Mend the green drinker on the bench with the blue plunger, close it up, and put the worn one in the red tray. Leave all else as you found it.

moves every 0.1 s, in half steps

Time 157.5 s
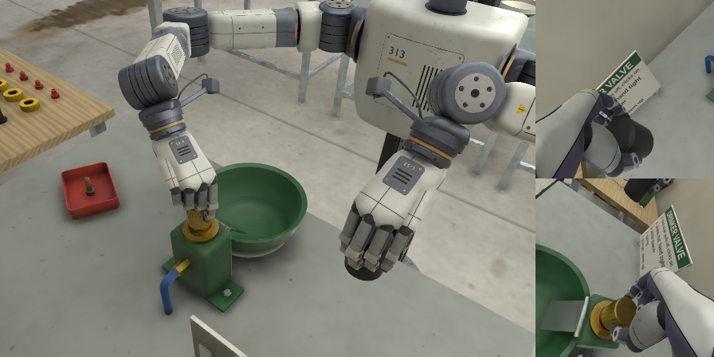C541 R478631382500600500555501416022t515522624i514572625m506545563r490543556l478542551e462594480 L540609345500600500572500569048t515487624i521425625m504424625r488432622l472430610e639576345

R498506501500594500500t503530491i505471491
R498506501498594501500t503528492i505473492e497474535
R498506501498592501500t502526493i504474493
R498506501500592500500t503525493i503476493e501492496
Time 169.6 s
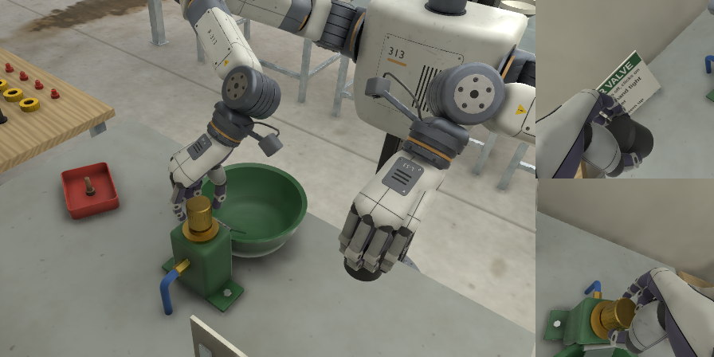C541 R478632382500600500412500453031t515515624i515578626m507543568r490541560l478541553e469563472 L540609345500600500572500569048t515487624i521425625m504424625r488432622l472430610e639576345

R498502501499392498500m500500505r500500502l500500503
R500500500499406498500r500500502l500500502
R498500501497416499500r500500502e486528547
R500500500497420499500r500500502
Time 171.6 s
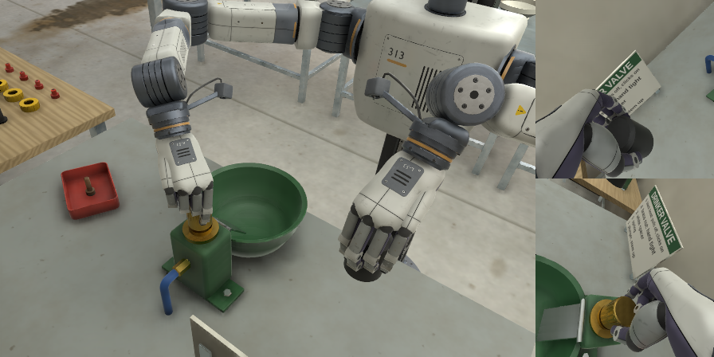C541 R478632382500600501537501407021t513522624i515572625m507543570r490540562l479539556e461587485 L540609345500600500572500569048t515487624i521425625m504424625r488432622l472430610e639576345

R503498501498586501500t504516496i502483496m500500497r500500497l500500498
R504498501498588501500t506509498i498489497m500500497l500500498e505460503
R504498499498588501500t505506499i499493499m500500497r500501497l500500498e508454487
R504498499498588501500m500500497r500501497l500501498
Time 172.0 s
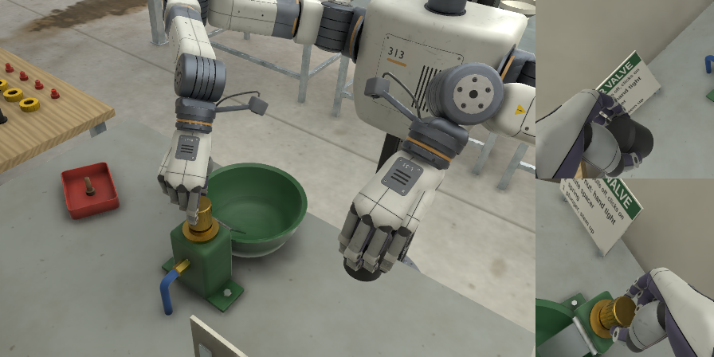C541 R478632382500600501483501401022t514521624i515573625m507543566r490540559l479539554e462579486 L540609345500600500572500569048t515487624i521425625m504424625r488432622l472430610e639576345

R504498499500594500500t504514498i501486497m500501498r500501498
R501498497501606502500t504523494i503477493r500501499l500501499e518474425
R503498497501612502500t505526493i504473492m500501499r500502499l500501499
R503498497499618503500t504528492i504472491m500501499e534474398
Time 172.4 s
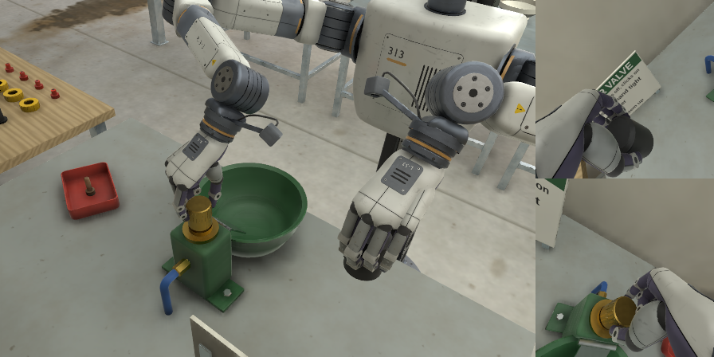C541 R478632382501600500417501444022t515521624i514572625m507544564r490542557l478541552e465575473 L540609345500600500572500569048t515487624i521425625m504424625r488432622l472430610e639575345

R501498497499616503500i504473492l500501499
R501498497501618504500t504527493i504474493r499501499e547486399
R501498497503616501500t504525493i504476493e559468403
R501498497503616501500t504522495i504479495e573444409
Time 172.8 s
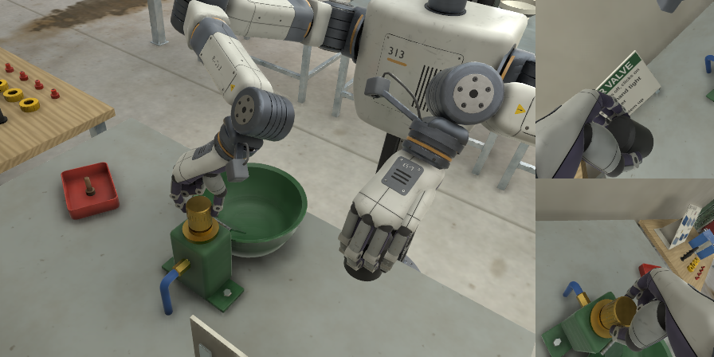C541 R478633383501600500403501524022t515521624i514572625m507545563r490543556l478542551e475570453 L540609345500600500572500569048t515487624i521425625m504424625r488432622l472430610e639576345

R501496496501574504500t502512498i502488498e559446443
R499496496499488504500t500501500i500498500e519456500
R497498497498418501500t500497500i499501500r501500500
R497498499498388501500t500495500i500502500
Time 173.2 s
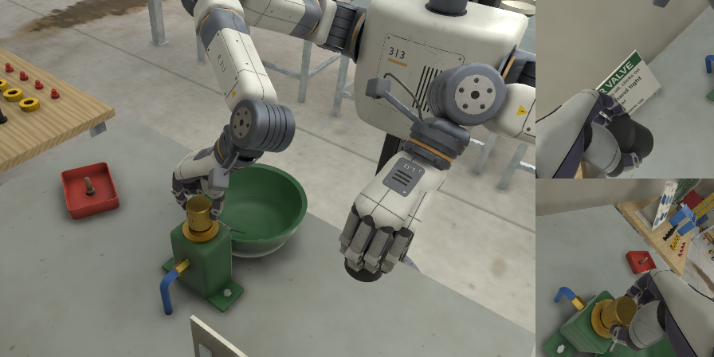C541 R478632382500600501404500528025t515520624i514575626m507545563r490543556l478542551e480562451 L540609345500600500572500569048t515487624i521425625m504424625r488432622l472430610e639576345

R498498501498384501500t500494500i500503500m500499502r500499502l500499501e456488592
R500498500498384501500i501504500m500499506r499500504l500499504
R500498500498384501500t500498500i501502500m500498507r500499504l500499503e459510600
R501500502500384500500m500499507r500497504l501499505
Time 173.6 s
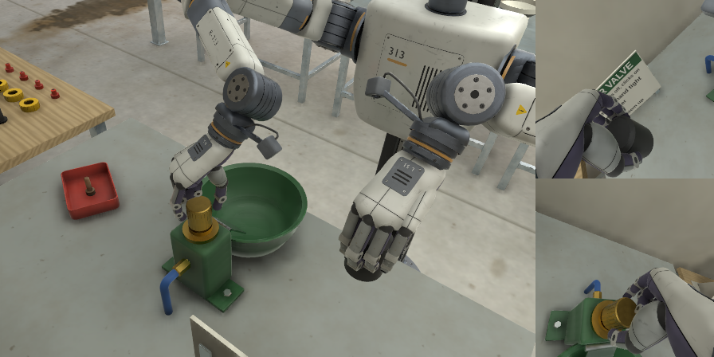C541 R478632382500600501415500447031t515515624i515578626m507543568r490542559l478541554e470561471 L540609345500600500572500569048t515487624i521425625m504424625r488432622l472430610e639576345

R499500503498392501500t500501500m499500505r500498504
R498500501497404499500m499501504r500498504l500500503e477530566
R497500499497414499500r500500502l500500502
R499498498498420501500r500500502l500500502
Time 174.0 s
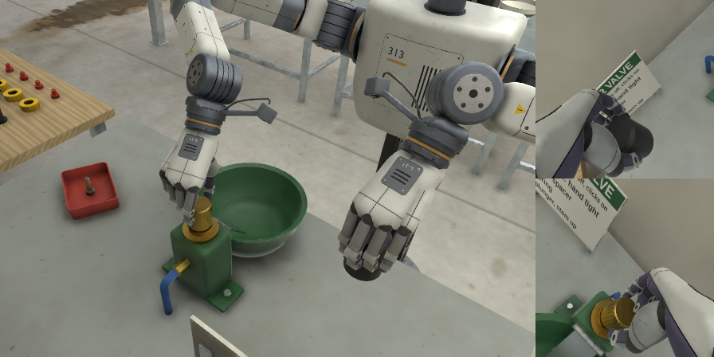C541 R478632382500600500464500407030t515516624i515578626m506543573r490540564l478540557e465567485 L540609345500600500572500569048t515487624i521425625m504424625r488432622l472430610e639576345

R498500501500422500500r500500502
R498500501500422500500r500500502e485560505
R497500499500418500500l501499501e484584490
R498502501500412500500e489594472
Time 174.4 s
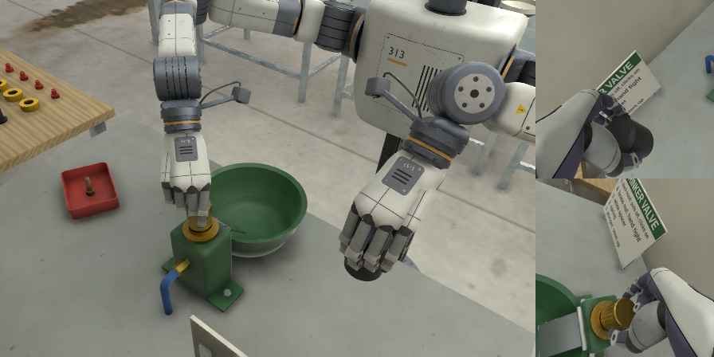C541 R478632382500600500527500404030t515516624i515578626m506544574r490540566l478540559e462580486 L540609345500600500572500569048t515487624i521425625m504424625r488432622l472430610e639576346

R498502501500406500500
R500500500500398500500
R501498497500388500500t500505500i500495500
R501500497500384500500
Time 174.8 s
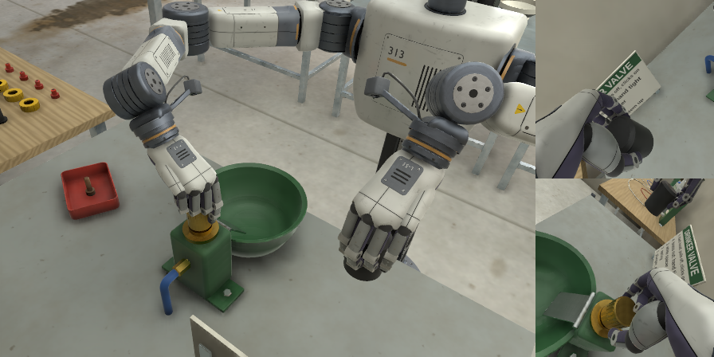C541 R478632382500600500584500446029t515516624i515578626m506544574r490540566l479539560e463591472 L540609345500600500572500569048t515487624i521425625m504424625r488432622l472430610e639575345

R501500497500404500500t500505500i500495500
R502500499500486500500t500501500
R501500502501568502500t502523494i503477494m500500499r500501498l500500498e477492564
R497500505501608502500t504542484i506461483m501500497r500500497l500500497
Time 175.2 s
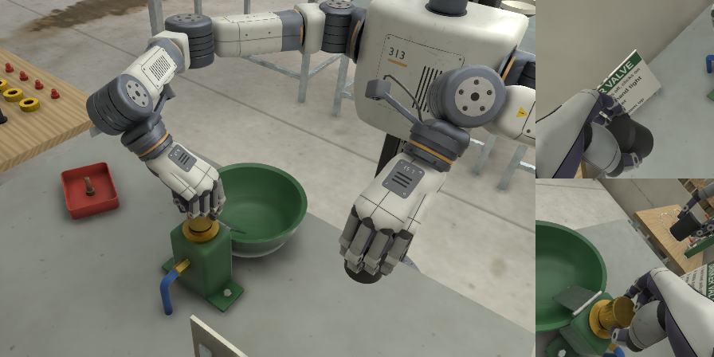C541 R478633382500600500592500461023t514520624i516572625m506544574r490540566l479539559e465592468 L540609344500600500572500569048t515487624i521425625m504424625r488432622l472430610e639576345

R499498504500614500500t507547479i507456478
R501498502498604501500t507540485i506461483m500500497r500500497l501501497e485468585
R502496499498596501500t506534488i505466487m500500497r500500497
R502496499498592501500t505525493i504474492m500500497l501501498
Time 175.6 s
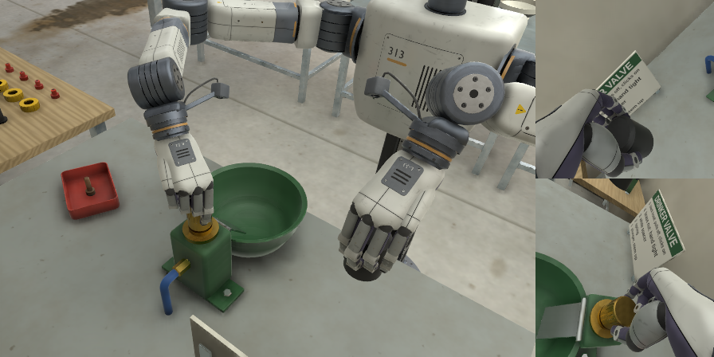C541 R478633382500600501540501409021t513522624i515572625m506544570r490540562l479540556e461586484 L540609345500600500572500569048t515487624i521425625m504424625r488432622l472430610e639575345

R503498501498586501500t504518496i502482496m500500497r500500497l500500498e502458527
R504498501498584501500t506510498i498488497m500500497l500500498
R504498499499584503500t506507499i499492498m500500497r500501497l500500498e508456491
R504498499501586502500t505504499i500495499m500500497l500501498
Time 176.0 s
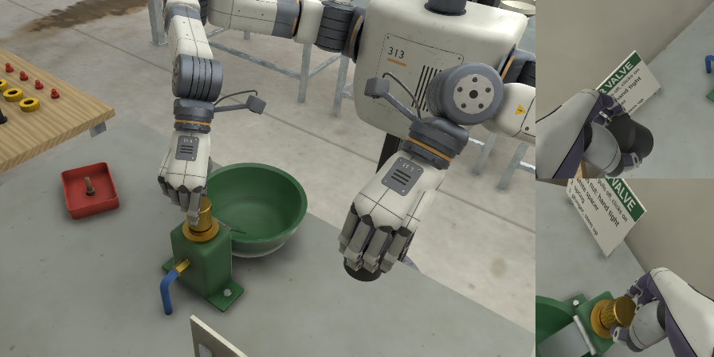C541 R478633382500600500480500402023t514521624i515573625m506544566r490540559l479540553e462578487 L540609345500600500572500569048t515487624i521425625m504424625r488432622l472430610e639576345

R504498499500588500500t504507499i501492499
R503498497500598500500t503514497i502485497m500501499r499501499l500501499e517470436
R501498497501608502500t503524494i503475493r499502499
R501498497501616504500t504533489i505467488
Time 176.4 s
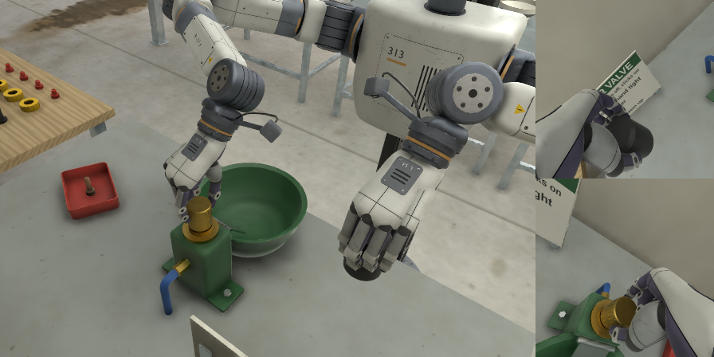C541 R478633382501600500422501437023t515521624i515572625m506545564r490542557l478541552e465573475 L540609345500600500572500569048t515487624i521425625m504424625r488432622l472430610e639576346

R501498497501616504500t504532490i505469489m500500499e538482397
R501498497499616503500r500501499
R501498497501616502500t505530491i502471490e551486404
R501498497503616501500t507528492i500472491l500501499e565464407
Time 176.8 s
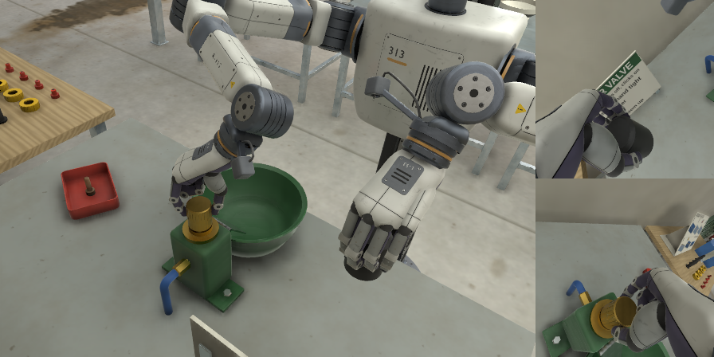C541 R478633383501600500401501516022t512521624i519572625m506545563r490543556l478541552e474571455 L540609345500600500572500569048t515487624i521425625m504424625r488432622l472430610e639576345

R501498496501608504500t508525493i500475492e566460420
R501496497501570504500t506522494i501478494
R499496498501528502500t506518496i501482496
R499498498498506501500t504515497i501484496
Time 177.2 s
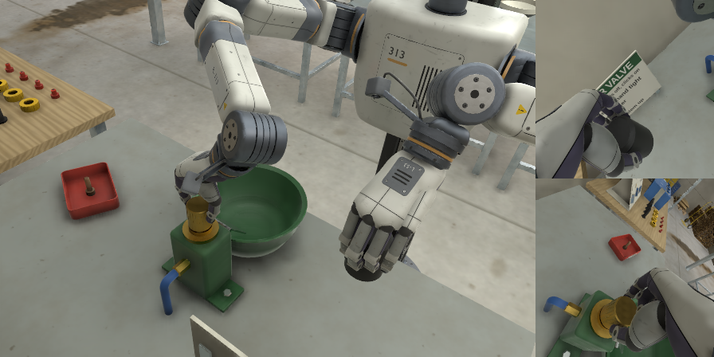C541 R478633382500600501422500562022t516521624i515573625m506545563r490543556l478542551e482566445 L540609345500600500572500569048t515487624i521425625m504424625r488432622l472430610e639576345

Rt502513498i501486497
Rt502510499i502488498
R499498498500492500500t501508499i501491499
R499498498500454500500t501503500i501497500e491480524
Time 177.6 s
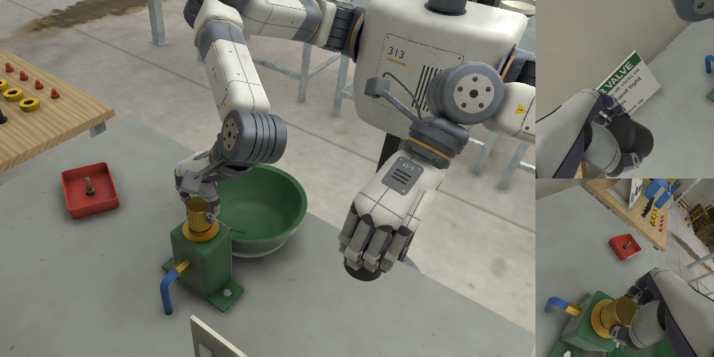C541 R478633382500600500422500563023t516521625i514573625m506545563r490543556l478542551e482566445 L540609345500600500572500569048t515487624i521425625m504424625r488432622l472430610e639576345

R497498499500412500500t500499500i500501500
R497498499501390502500t500497500i501502500e465472574
R498498501500386500500t499495499i500504499
R501500502500384500500
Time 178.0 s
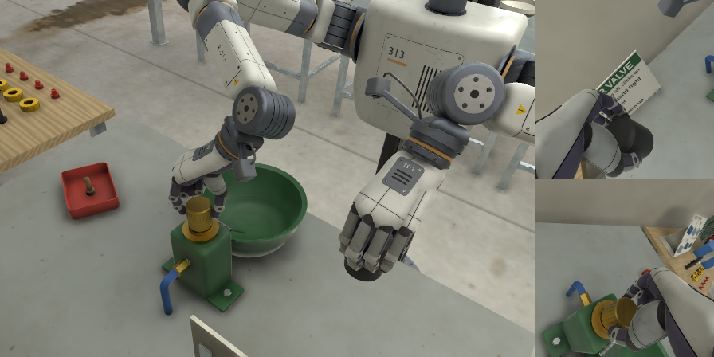C541 R478632382500600501400500495027t517518624i515576626m506545563r490543556l478542551e476561458 L540609345500600500572500569048t515487624i521425625m504424625r488432622l472430610e639576345

R501500502498382501500i500502500m500500501e456508603
R500500500498384501500m500499505r500500503l500499501
R500498500499388498500m500498507r500497506l500498503
R498500501499398498500t499500501m500499507r500499504l500498505e474530576
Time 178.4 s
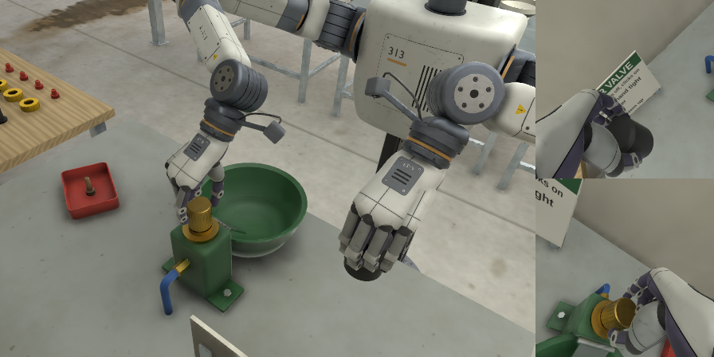C541 R478632382500600501437501423030t516516624i515578625m506543567r490542559l478541552e467565478 L540609345500600500572500569048t515487624i521425625m504424625r488432622l472430610e639576345

R498500501497410499500m500500506r500498506
R498500501497418499500r500499505l501498504
R498500501499420498500m500501503l501498503
R497500499500422500500l501499503
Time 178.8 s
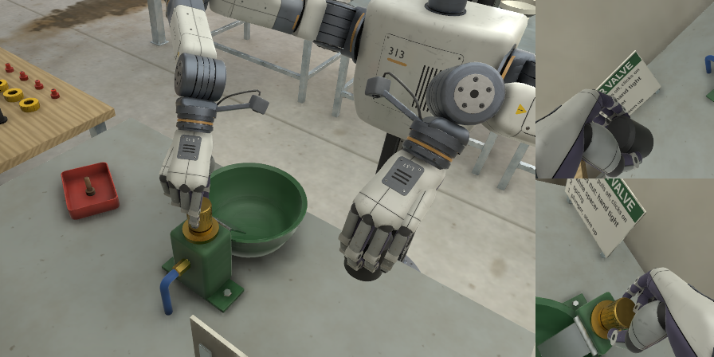C541 R478632382500600500487500401030t515515625i515578626m506543573r490540565l478539557e463572487 L540609345500600500572500569048t515487624i521425625m504424625r488432622l472430610e639576345

R499502498500422500500m500500501e487562494
R499502498500416500500e488582483
R498502501500410500500l500501501e493592460
R498500501500400500500
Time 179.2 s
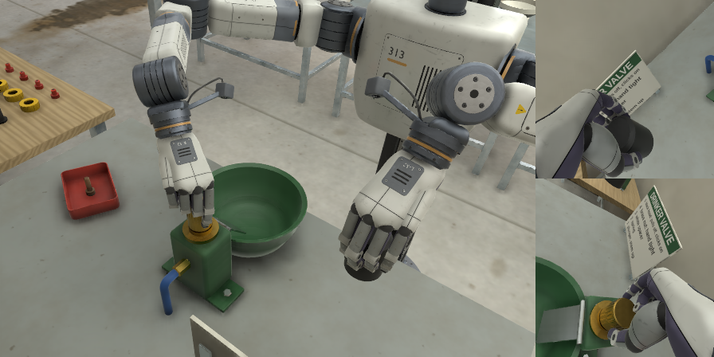C541 R478632382500600500551500414030t515516625i515578626m506544574r490540566l479539559e461587482 L540609345500600500572500569048t515487624i521425625m504424625r488432622l472430610e639576345

R500502500500390500500t500503500i500497500
R501498497498386501500t500505500i500494500
R502500499500386500500t500505500
R502498499500450500500t500502500i501498500
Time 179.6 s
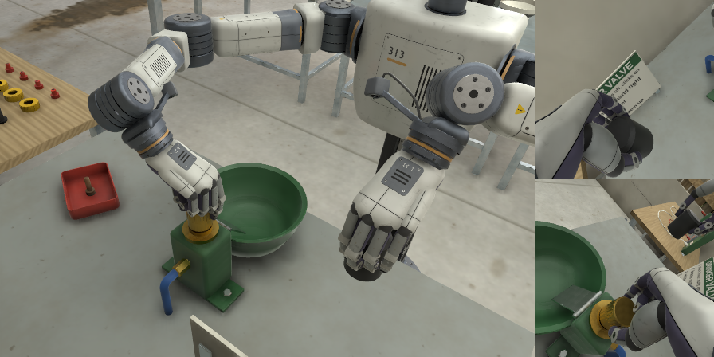C541 R478632382501600499597499476025t515519625i515575626m506543574r490540566l478539560e466593463 L540609345500600500572500569048t515487624i521425625m504424625r488432622l472430610e639575345

R500500500501538502500t501518496i503482496m500500498r500500499l501500499e487496538
R497498503501598502500t503536488i505467488m500500497r500500497l501500497
R499498504500614500500t505544482i506460482m500500497e473482604
R501498502500608500500t507537486i504463485m500500497r500500497
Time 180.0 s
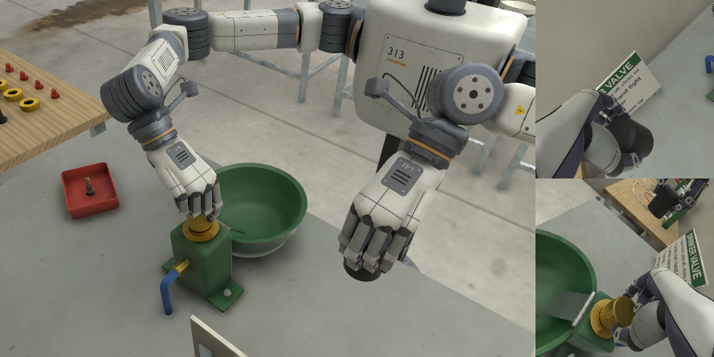C541 R478633382500600500574500433021t511522624i517572625m507543572r490540563l479539557e462591476 L540609345500600500572500569048t515487624i521425625m504424625r488432622l472430610e639576345

R503498501500598500500t509534489i503466487m500500497r500500497l500500498e491462568
R503496501498594501500t508527492i503472491m500500497l501500498
R504498501499590503500t508519496i501480495m500500497r500500497l501501498
R504498501499588503500t507514497i500485497m500500497r500501497l500501498
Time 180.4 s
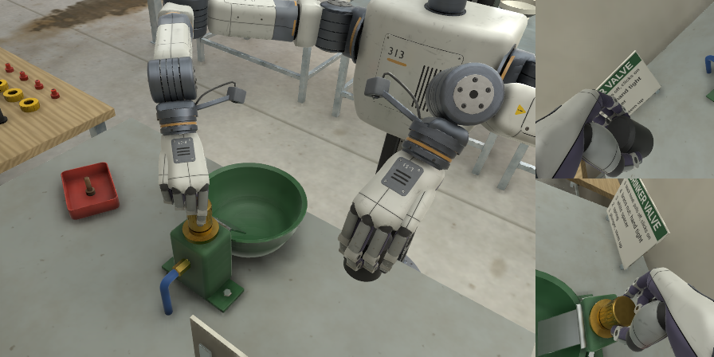C541 R477633382500600500516500401021t513521624i516572625m507544568r490540561l479540555e461584487 L540609345500600500572500569048t515487624i521425625m504424625r488432622l472430610e639576345

R504498501500586500500t506509498i500490498m500500497l500500498e506458494
R504498499500586500500t504507499i500493499m500500497r500501497l500500498
R506498498499586503500t503505499i501494499m500501498r500501499l500501498e510468461
R506498498499596503500t502508499i501491498m500501500r500502500l500501499
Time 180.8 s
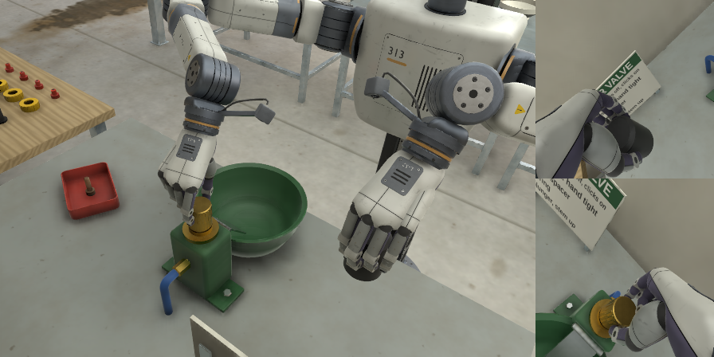C541 R477633382501600501463501407023t515520624i514573625m507544565r490541558l479540553e462578484 L540609345500600500572500569048t515487624i521425625m504424625r488432622l472430610e639576345

R503498497501606502500t503514498i502486497m500501500r500501500e521470422
R503498497501614502500t504520496i503479495
R503498495501616502500t505526493i504475493m500500499r499501499e536478398
R503498495499618503500t504525494i503477494l500501499
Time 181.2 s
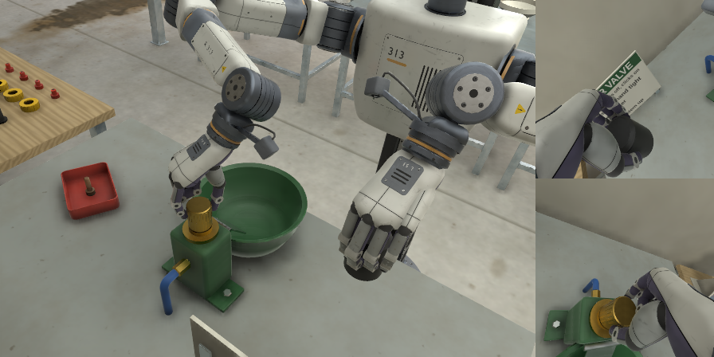C541 R478633383501600500405501468023t515521624i515572625m507545564r490542557l478541552e468573467 L540609345500600500572500569048t515487624i521425625m504424625r488432622l472430610e639576346

R503498495501618502500t505523494i503479494m500500498r500501498e551482397
R503498495501616502500t505520495i503481495e564456406
R501498496501612504500t504517497i502484497r500500499e575442413
R500496494501548504500t502507499i501493499m500500501e548450459
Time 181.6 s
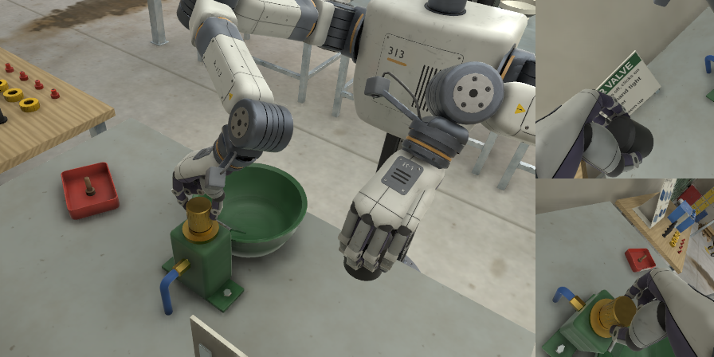C541 R478633383501600500412501548022t515521624i515572625m507545563r490543556l478542551e480566448 L540609345500600500572500569048t515487624i521425625m504424625r488432622l472430610e639576345

R498496494499462503500t500499500i499500500r500500501
R495498497498404501500t500496500i501501500r500500501e472470564
R496498499498386501500t500494500i501502500
R499498498500382500500t500495500e457490594
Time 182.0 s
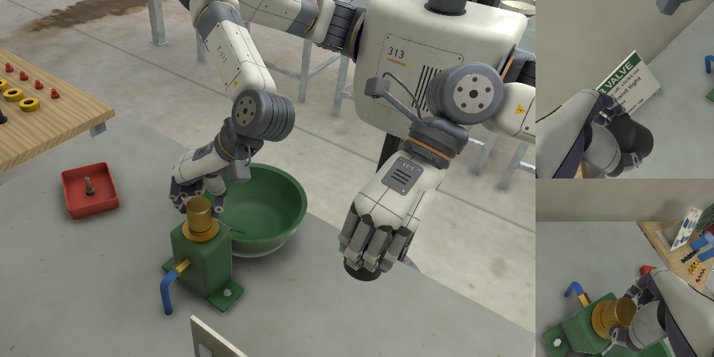C541 R478633382500600500400500501027t515518624i514575626m507545564r490543557l478542551e477560457 L540609345500600500572500569048t515487624i521425625m504424625r488432622l472430610e639576345

R500498500498384501500
R500498500498384501500m500499504r500498503l501498502e458516602
R499498503498384501500i500501500m500500506r500498504l500499503
R498498501498392501500t500501500m500500506r500497504l501498506e470528583
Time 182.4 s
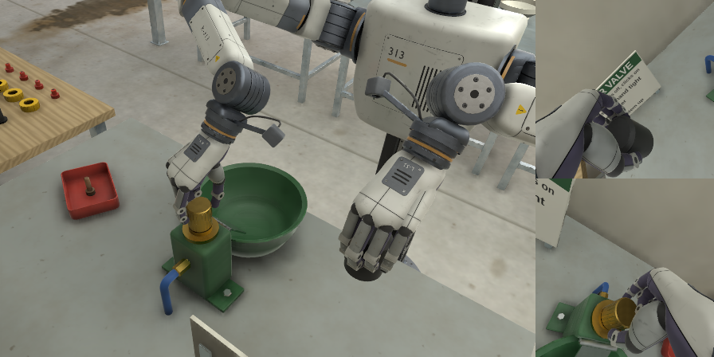C541 R478633382500600501432501426031t515515624i515577626m507544567r490541559l478541553e468564477 L540609345500600500572500569048t515487624i521425625m504424625r488432622l472430610e639576346

R498498501498408501500m500500506r500499506l500500504
R499500498498414501500m500499505l500499502
R500500500497420499500l500500502
R497498499497422499500r500500502
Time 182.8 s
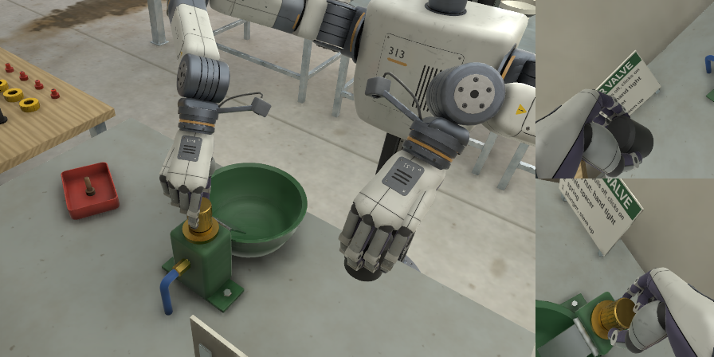C541 R478632382500600500489500401030t515516625i515578626m507543574r490540565l478540557e464570486 L540609345500600500572500569048t515487624i521425625m504424625r488432622l472430610e639576345

R497500499500422500500r500500501e485564501
R500502500501416502500l500500501e486588482
R498502501500410500500e491592467
R498502501500404500500
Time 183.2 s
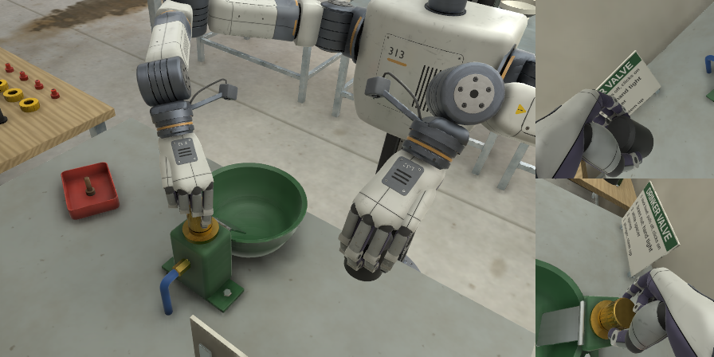C541 R478632382500600500539500408030t515516625i515578626m507543574r490540566l478540558e461586483 L540609345500600500572500570048t515487624i521425625m504424625r488432622l472430610e639576346

R500500500500394500500l501500501
R502498499500386500500t500505500i500494500l501499501
R502500499500384500500
R501500497500426500500t500505500
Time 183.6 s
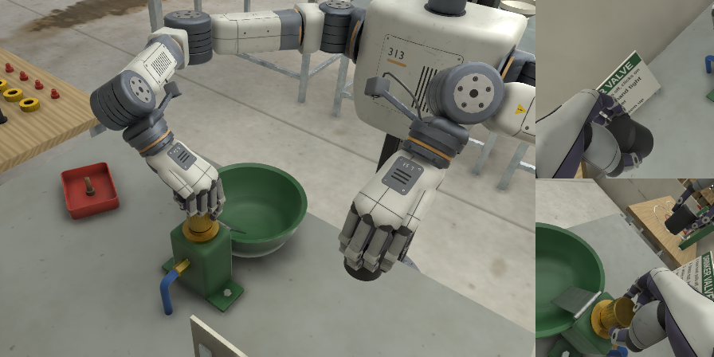C541 R478632382501600500596499471025t515519625i515575626m507543574r490540566l479539559e466592465 L540609345500600500572500570048t515487624i521425625m504424625r488432622l472430610e639576346

R499500498501514502500t500506499i501492499e495498512
R499500503501584502500t502525494i504476493m500500498r500501498l500501498
R499500504500612500500t504540486i506463485m500500497r500500497l500500497e470488609
R501500504500612500500t506536487i505465486m500500497l501500497
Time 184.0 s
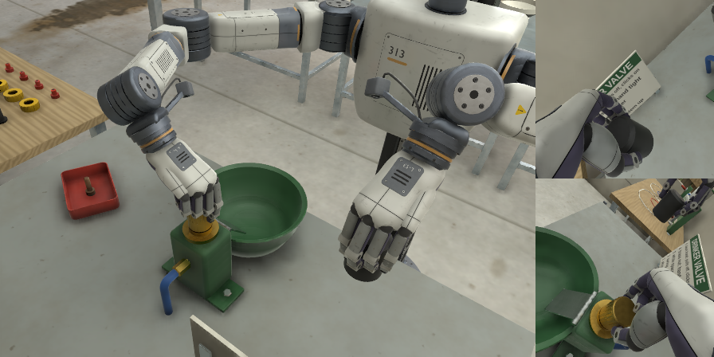C541 R478633382500600500578500438021t512522624i516572625m507543572r490540564l479539558e463591474 L540609345500600500572500569048t515487624i521425625m504424625r488432622l472430610e639575345

R503498501500602500500t507532490i504468489m500500497r500500497l501500497e489460575
R503498501498592501500t507526492i503473491m500500497r500500497
R503498503498588501500t507519496i501480495m500500497l500500498
R504498501498584501500t507514497i502486497m500500497r500500497l500500498e503458522
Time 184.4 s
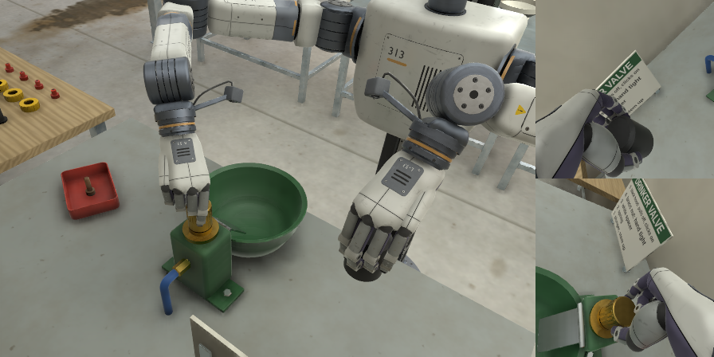C541 R477633382500600500528500404021t513522624i514572625m507543569r490540561l479540555e461584487 L540609345500600500572500569048t515487624i521425625m504424625r488432622l472430610e639576345

R504498501498584501500t506510498i502489498m500500497l500500498
R504498499501586502500t505508499i502492499m500500497r500501497l500501498e508458485
R506498498501586502500t504506499i501493499
R506498498501590502500t503509499i501490498m500501498l500501499e513468449
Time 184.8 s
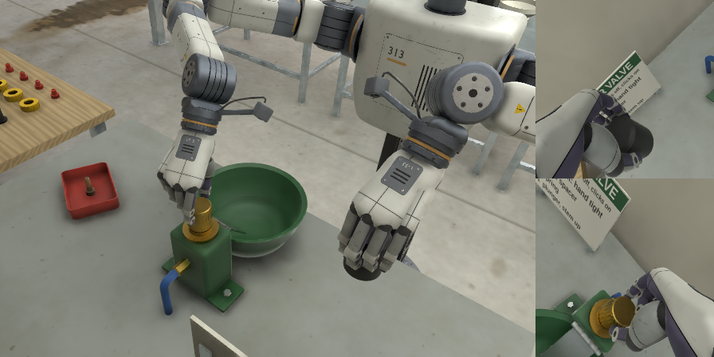C541 R477633382500600501468501405023t515520624i515573625m507543565r491540558l479540553e462576484 L540609345500600500572500569048t515487624i521425625m504424625r488432622l472430610e639575345

R506500498498602501500t503513498i501486497r499501499l500501499
R505500496499612503500t504515497i502484496e527470409
R505498496501616502500t504516497m500501499r499501499l500501499
R503498495501616502500t504515497i502485497r500501499e541484394
